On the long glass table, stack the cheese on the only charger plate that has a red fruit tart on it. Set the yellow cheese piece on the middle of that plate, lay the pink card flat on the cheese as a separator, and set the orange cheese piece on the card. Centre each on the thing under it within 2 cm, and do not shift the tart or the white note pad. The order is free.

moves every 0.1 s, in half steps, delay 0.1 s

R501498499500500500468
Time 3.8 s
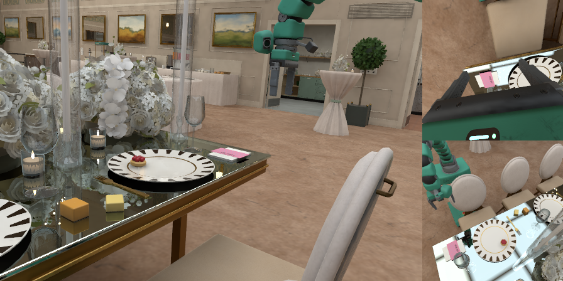C513 R556523505501600499443500418110e594440460

R492500491501498501500
R476506479501496501500
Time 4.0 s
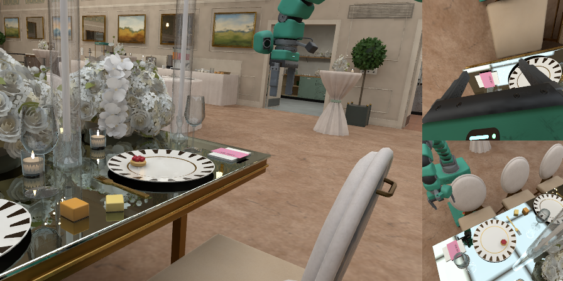C513 R556523504500600499443500418095e594440460

R455516460501492504500
R438526446504488507500
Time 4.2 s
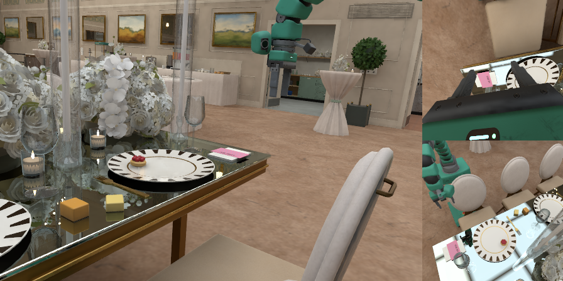C513 R551525501499600500445499416078e591441457

R427532435506484509500
R420534430506480511500
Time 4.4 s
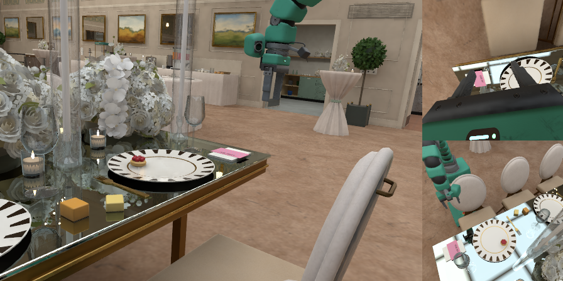C513 R544528494496600502450500413078e587441453

R417534430506478511500
R417534428506476514500
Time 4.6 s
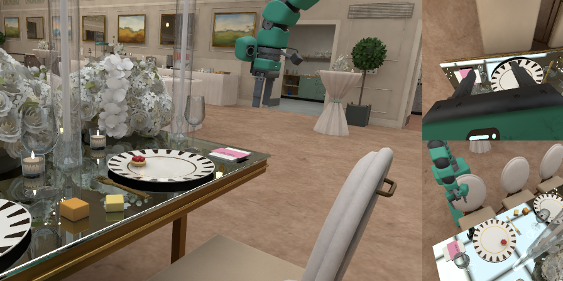C513 R535532487492600504457500410078e583442448

R417534428506476514500
R415532429506474517500
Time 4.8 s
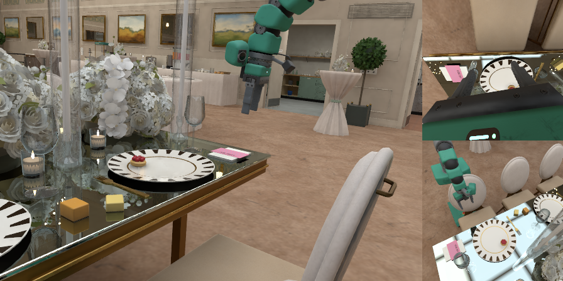C513 R526536479487599505465500406078e579444443

R415534426504472518500
R417536428504472518500
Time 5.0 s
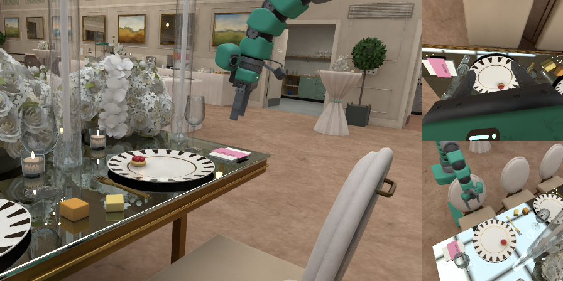C513 R517540472481598505475500403078e575446439

R414534428504472518500
R414534428501472518500
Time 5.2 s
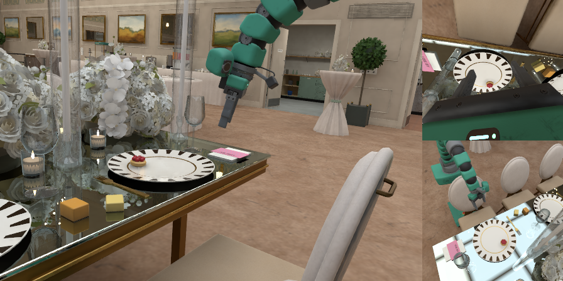C513 R508544464475597504485500401078e571449435

R417532428501472518500
R415534426501472518500
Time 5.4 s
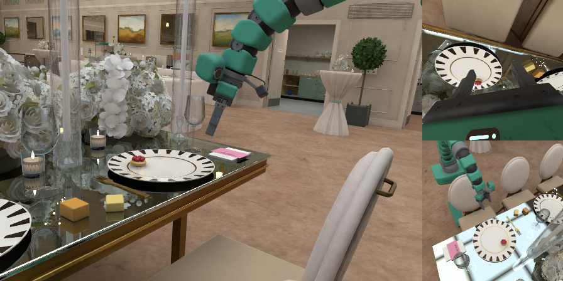C513 R499548456469595501495500400078e567453433

R414532425500474520500
R417534428499476518500
